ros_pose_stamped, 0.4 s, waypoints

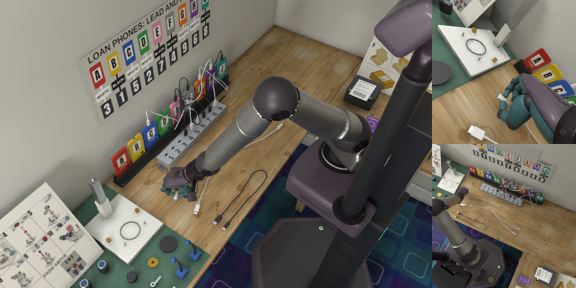R 418 379 49, 3 -5 -100, 85 53 0, 2, tips 18 34 106, 18 57 107, 7 45 63, -10 43 56, -22 41 51. Base. Camera -175 811 1168, 45 -47 -76, -72 -69 0
pose: {position: {x: 0.4180, y: 0.3787, z: 0.0486}, orientation: {x: 0.487, y: 0.873, z: -0.015, w: 0.024}}
gripper: {position: 0.0015}
thumb: {thumb_x: 0.0179, thumb_y: 0.0344, thumb_z: 0.1061}
index: {index_x: 0.0184, index_y: 0.0573, index_z: 0.1073}
middle: {middle_x: 0.0065, middle_y: 0.0446, middle_z: 0.0634}
ring: {ring_x: -0.0099, ring_y: 0.0428, ring_z: 0.0563}
little: {little_x: -0.0215, little_y: 0.0415, little_z: 0.0510}
base: {forward: 0.0000, left: 0.0000, turn_left: 0.000}

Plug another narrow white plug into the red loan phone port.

pose: {position: {x: 0.4583, y: 0.3888, z: 0.1282}, orientation: {x: 0.265, y: 0.947, z: -0.077, w: 0.163}}
gripper: {position: 0.0000}
thumb: {thumb_x: 0.0198, thumb_y: 0.0535, thumb_z: 0.0950}
index: {index_x: 0.0224, index_y: 0.0404, index_z: 0.0963}
middle: {middle_x: 0.0065, middle_y: 0.0446, middle_z: 0.0625}
ring: {ring_x: -0.0100, ring_y: 0.0432, ring_z: 0.0561}
little: {little_x: -0.0211, little_y: 0.0415, little_z: 0.0510}
